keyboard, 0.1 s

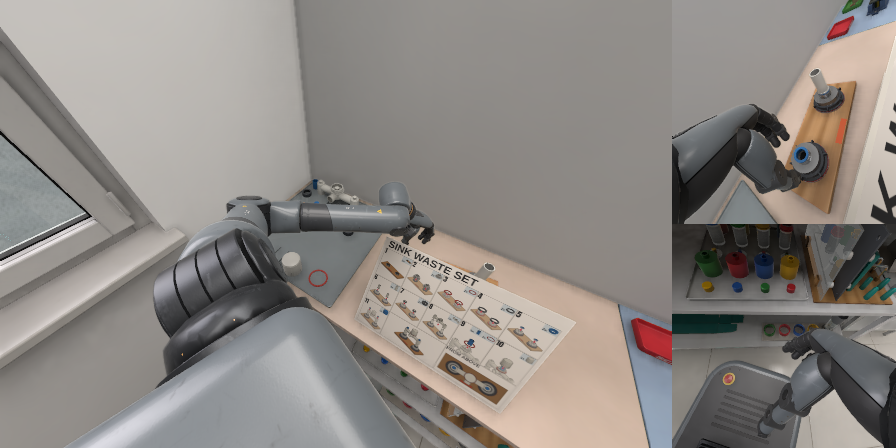R 152 984 -51, -52 85 8, 78 43 46, 96, tips 17 -13 122, 29 106 123, 6 107 125, -18 107 121. L 256 561 467, 2 100 -2, -93 1 -36, 48, tips 17 -14 124, 26 -79 125, 6 -79 125, -13 -41 67. Base. Head 54 46. Camera 1569, 0 72 70, 100 0 0

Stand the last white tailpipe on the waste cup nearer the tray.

L> a23 f3 w7 q3
